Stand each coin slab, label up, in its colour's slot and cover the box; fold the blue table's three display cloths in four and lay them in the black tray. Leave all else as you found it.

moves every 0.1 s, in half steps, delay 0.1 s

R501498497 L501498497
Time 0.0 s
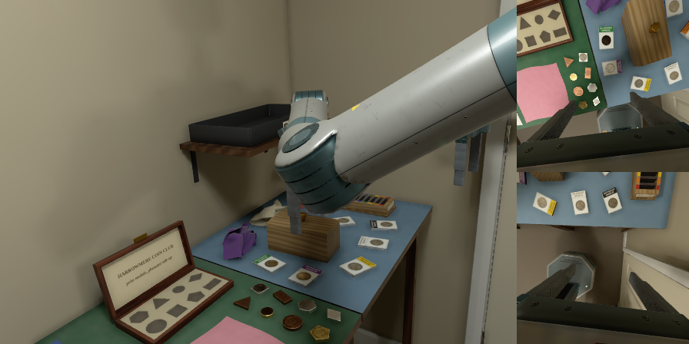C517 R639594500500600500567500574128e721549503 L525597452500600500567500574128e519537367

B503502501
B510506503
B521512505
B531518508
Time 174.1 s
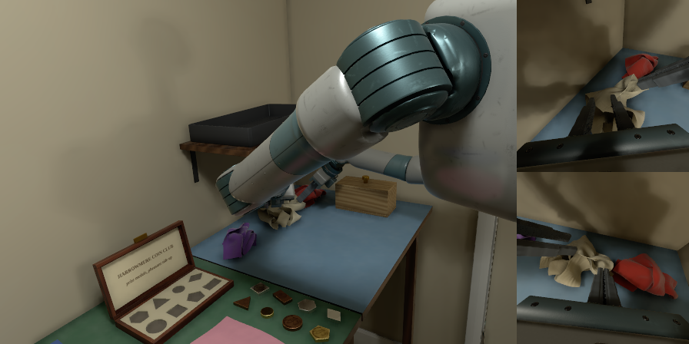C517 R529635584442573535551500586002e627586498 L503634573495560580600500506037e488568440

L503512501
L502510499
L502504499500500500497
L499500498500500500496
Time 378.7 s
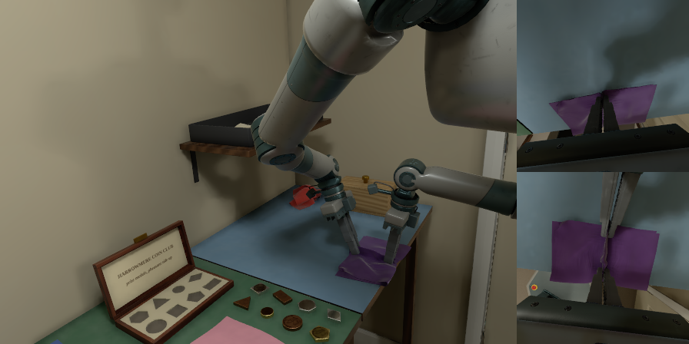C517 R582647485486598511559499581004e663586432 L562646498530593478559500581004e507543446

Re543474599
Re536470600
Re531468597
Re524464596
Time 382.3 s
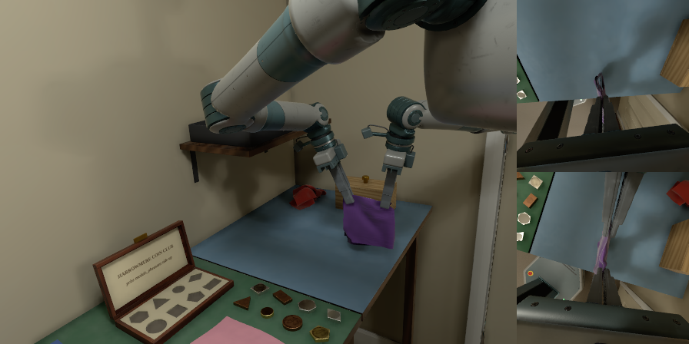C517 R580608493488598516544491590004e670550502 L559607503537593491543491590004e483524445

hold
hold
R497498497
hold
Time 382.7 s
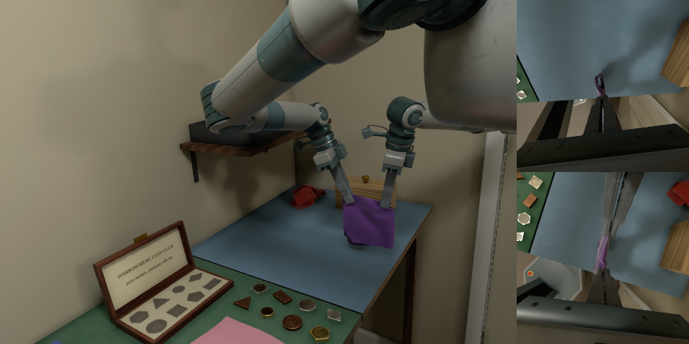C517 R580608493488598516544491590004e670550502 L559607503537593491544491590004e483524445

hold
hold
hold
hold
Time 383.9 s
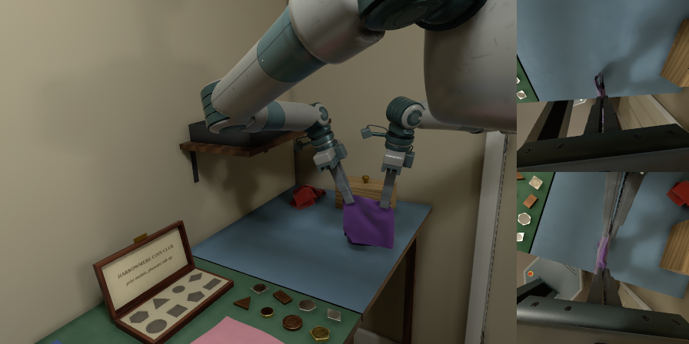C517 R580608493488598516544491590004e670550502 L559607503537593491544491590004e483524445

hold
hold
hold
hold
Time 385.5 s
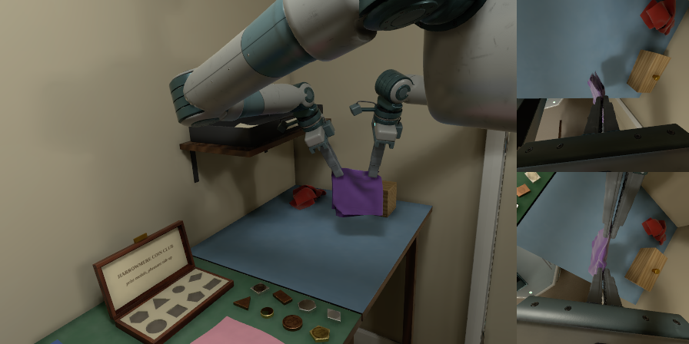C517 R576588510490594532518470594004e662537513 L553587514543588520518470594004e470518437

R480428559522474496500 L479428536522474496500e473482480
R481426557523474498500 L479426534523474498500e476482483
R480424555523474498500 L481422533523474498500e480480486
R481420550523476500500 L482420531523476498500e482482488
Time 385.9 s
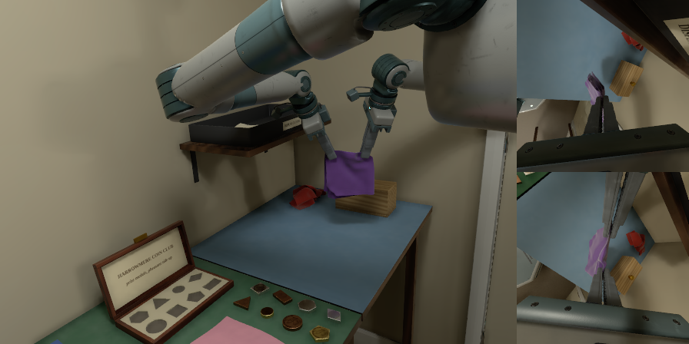C517 R572576520487590542502458591004e660529519 L549575521541583537503458591004e465515433

R482418548523478500500 L486418529523478500500e486482492
R483416545523480500500 L487416527523480500500e490484495
R484414543522480502500 L489416526522480502500e490484497
R486412542522482502500 L486414525522480502500
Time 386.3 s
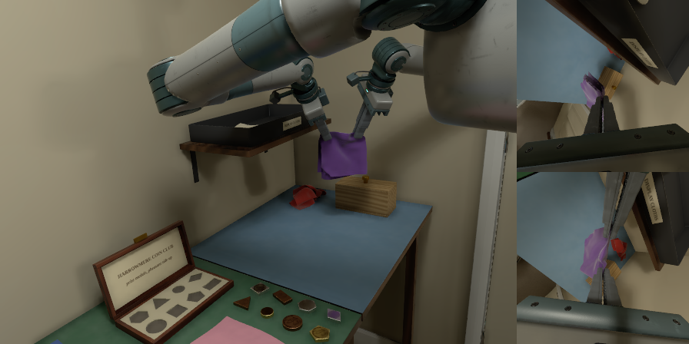C517 R569562529481584552491446584004e660520523 L547561526535577553491446584004e462511432

R485412540522482502500 L488412524522480502500
R485412540522482502500 L488412524522480502500
R483412541523480504500 L490412523523482504500e512510510
R483412539521480505500 L490412523521482505500e522530513
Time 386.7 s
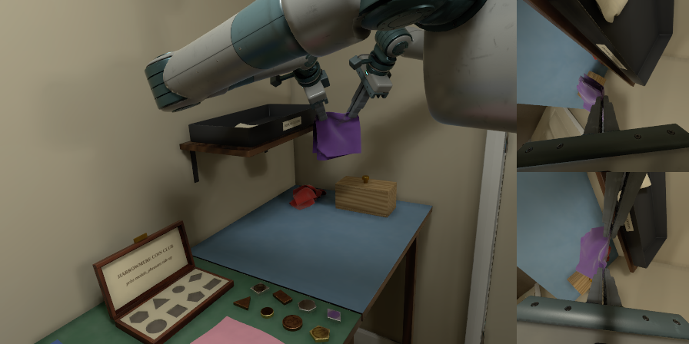C517 R567547536474576559482436575004e662511525 L544547531527570566482436575004e461509432

R483412539522482507500 L490414523522480507500e532546516
R483412539522482507500 L488412524522480507500e542552520
R483412539522482507500 L488414524522480507500e551554526
R483412539522482507500 L488412524522480507500e554552529
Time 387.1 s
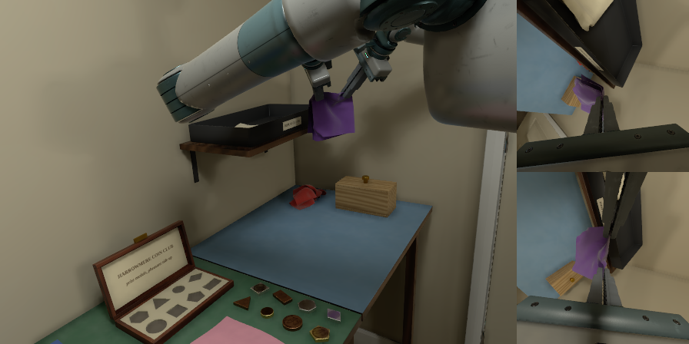C517 R564533544465567565477426564004e666504527 L543532536517561577477427564004e466515434

R481412539520482507500 L488414524520480507500e560548535
R479414540520482507500 L486416525521480509500e563540536
R473422542516480509500 L481426529516480509500e554522535
R467436547514482508500 L472436534514480508500e547512533
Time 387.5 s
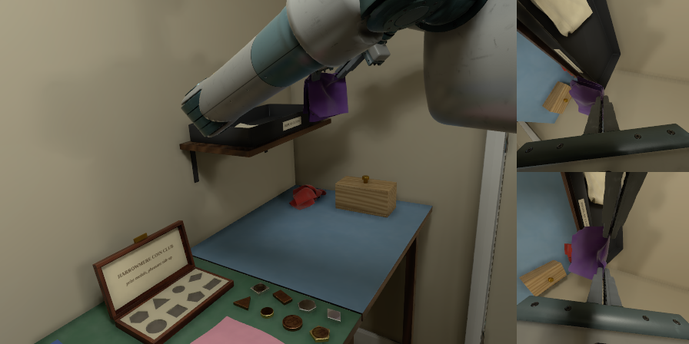C517 R561518551455558568473419552004e670497527 L541518540506553585474419552004e475523440

R454452554508482505500 L463452542508482503500e541508529
R443468558504482500500 L454468548504482500500
R436478563502482499500 L445480551502482499500
R433484566499482498500 L442486555499482498500
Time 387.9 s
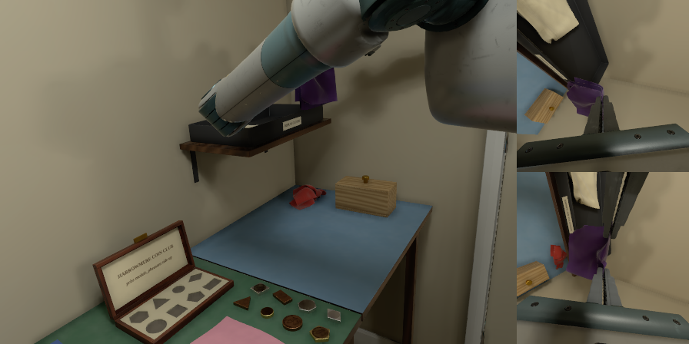C517 R553511561447554565470416545004e671493527 L535510548495549587470416546004e483524445

R433488566499482498500e461486509 L442488555499482498500
R433488566497482499500e452482510 L442488556499482496500
R433490566499482498500 L442488556499482496500
R433488566499484498500 L442488556499482496500e511468524
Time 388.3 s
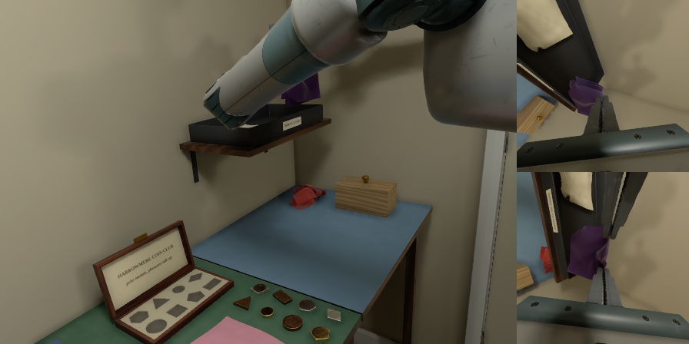C517 R542509574441556558464417543004e665491529 L525508559487550585464417543004e485521448

R432490567499484498500 L442488555499484498500
R433488564499484498500 L444488554499484498500
R444490554499486498500 L451490545499486498500
R458492540499490498500 L464490533499488498500
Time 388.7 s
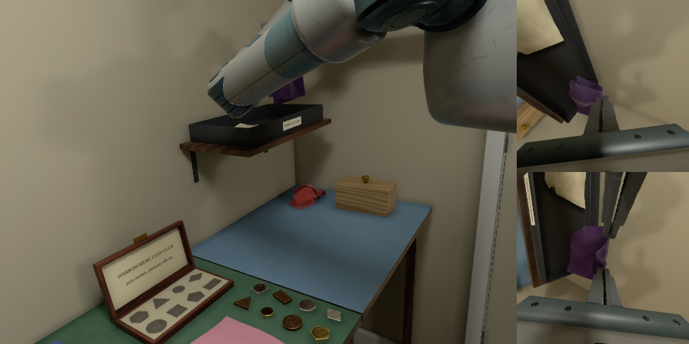C517 R531507586437558552459418540004e655488531 L515507569480552583459419541004e487516452

R474494521499494498500 L479492519
hold
hold
hold
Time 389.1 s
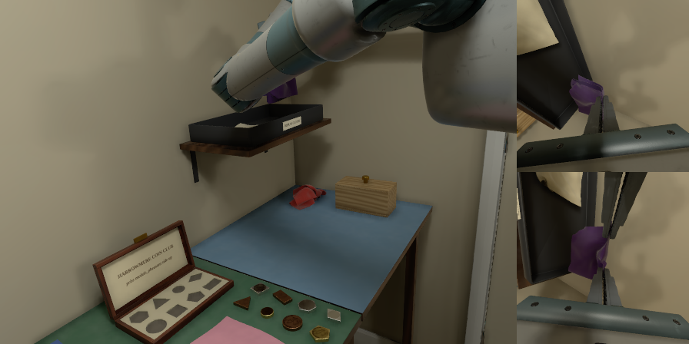C517 R526507590435558549456419539004e649486531 L512506573477553582457419539004e490513454

hold
hold
hold
hold
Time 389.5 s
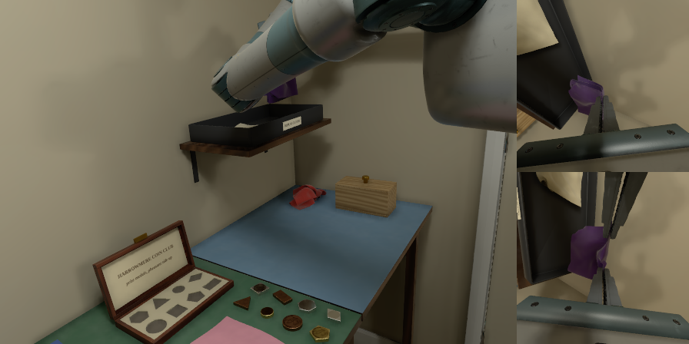C517 R526507590435558549456419539004e649487531 L512506573477552582457419539004e490513454

L498498494
hold
hold
hold
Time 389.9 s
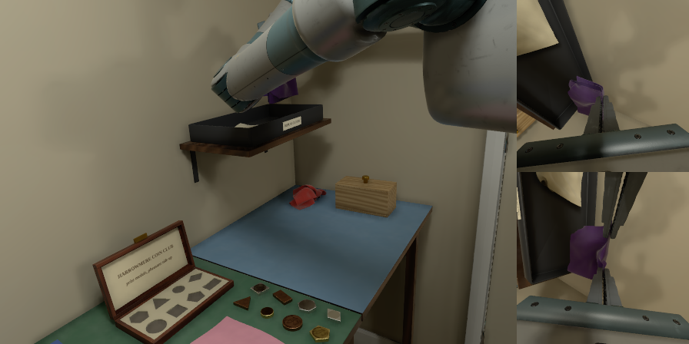C517 R526507590435559549456419539004e649487531 L511506573477552582457419539004e490513454

hold
hold
hold
hold
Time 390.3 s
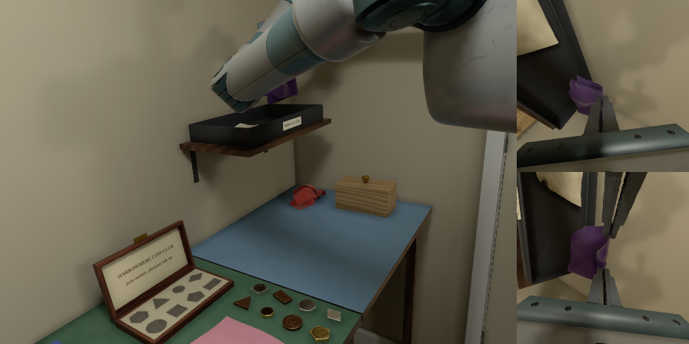C517 R526507590435559549456419539004e649487531 L511507573477552582457419539004e489513454

R491502504499498498500 L492500501499498498500
R481506512 L482504509
R466512522497494497500 L469510520496496495500e505486507
R456516530496494495500 L460516528496494495500e505482509
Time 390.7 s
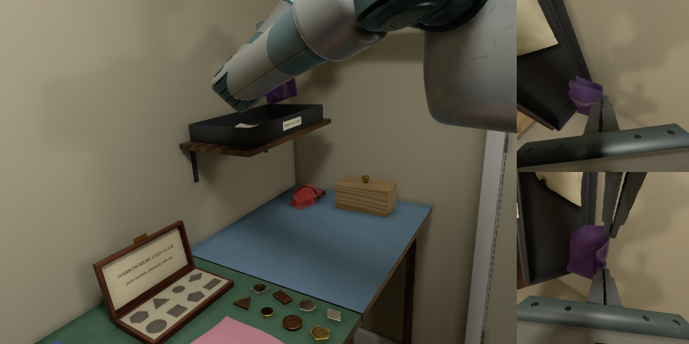C517 R525508592435559548455420539004e647486531 L510507574476553581456420539004e490513455

R450518536495494493500 L453518533495492493500e509478512
R446518538495494493500 L453520533495492493500
R448518537497494493500 L453520533495492493500
R450518536497494493500 L455520532495494493500
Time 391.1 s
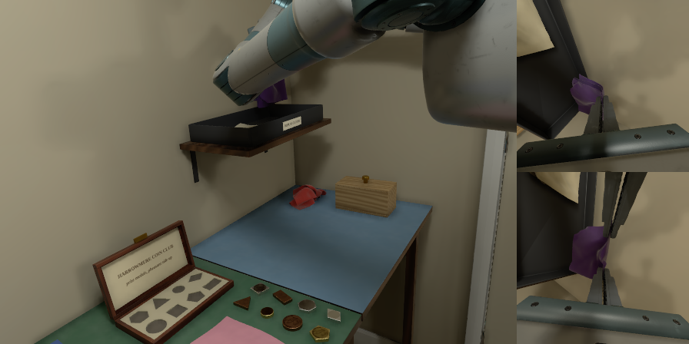C517 R516511599436563543451423540004e636485531 L502511581475557578451423540004e491510456

R453524533497494493500 L454524531495494493500
R455530532495494493500 L458528529495494493500
R459538527495496491500 L463538525495496491500
R464540523495498491500 L466540522495496491500
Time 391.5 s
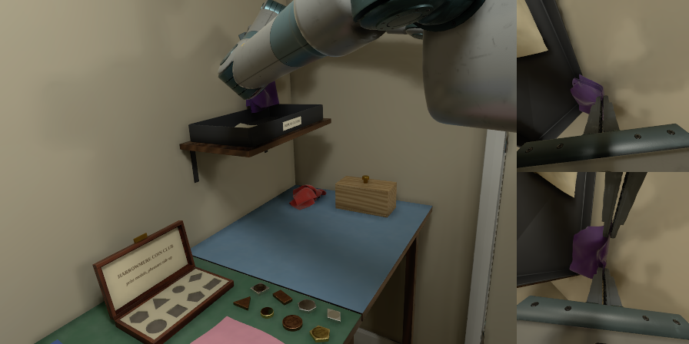C517 R508516606437567538446426541004e620484528 L495516587475561575446426541004e494507459

R476530511 L476528511
L488512502499498496500
L499502496
hold
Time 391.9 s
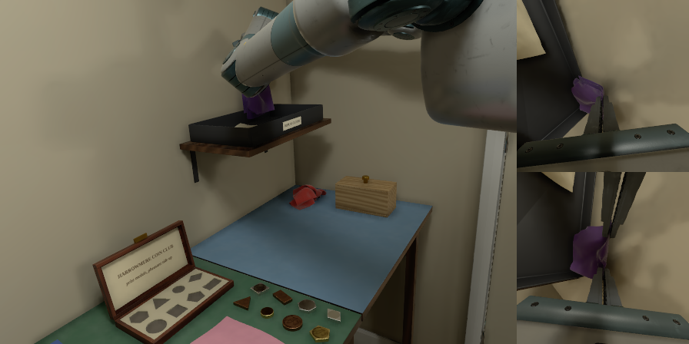C517 R503521609439570536443429542004e606483524 L490521590476563574443429542004e496506460

hold
hold
hold
hold
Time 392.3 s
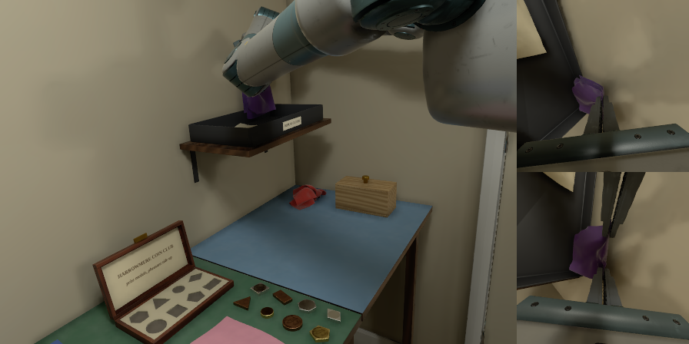C517 R504521609439570536443429542004e606483524 L491521590476563574443429542004e496506460

R502498489
R504496488
hold
hold
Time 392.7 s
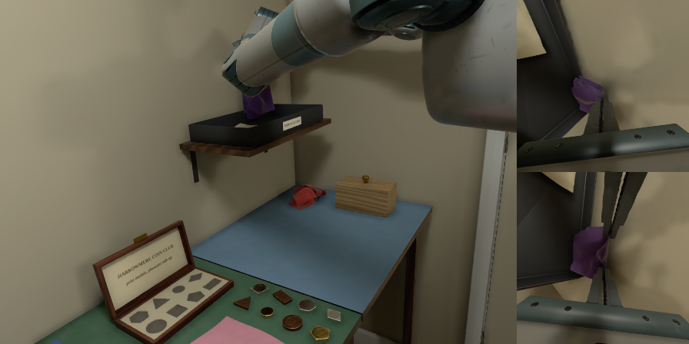C517 R504521609439570536443429542004e606483524 L491521590476563574443429542004e496506460

hold
hold
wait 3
R500502496502498499500 L499502498503500501500
R499508496503498501500 L497508499503498503500
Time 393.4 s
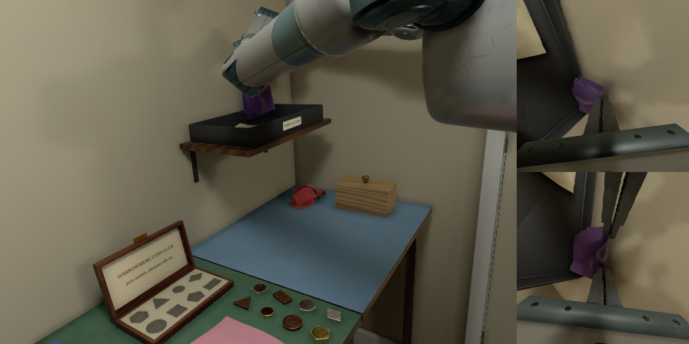C517 R504521609439570536443429542004e607483524 L491521590476563574443429542004e496506460

R497516497504498505500 L496516500504498505500
R497524497 L494522500505500507500
R497526499504500505500 L496528501e501512497
R497526497504500505500 L496528500504500505500
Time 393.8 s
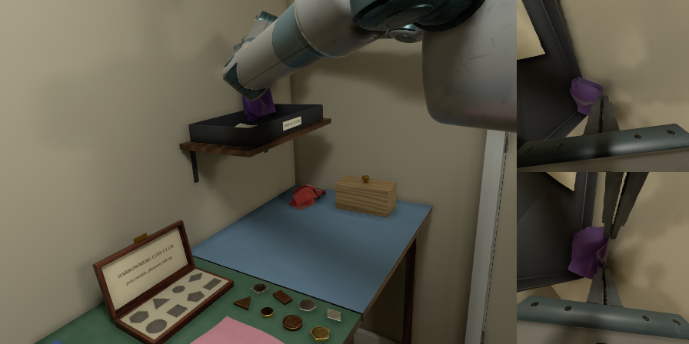C517 R503524609437569537444427540004e607486524 L490523591474561575444427540004e496508459

R499524496 L496522500
R500518496 L497518497
L499510496
R502502493
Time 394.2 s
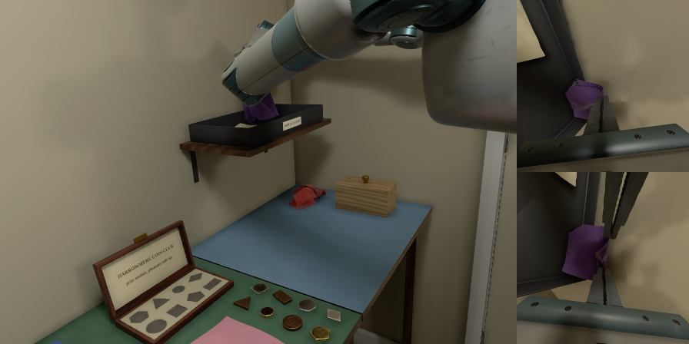C517 R503529610436567538446426539004e607489524 L489528591472559576446425539004e495511458

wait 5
R504496494
hold
hold
R507490491 L506490493
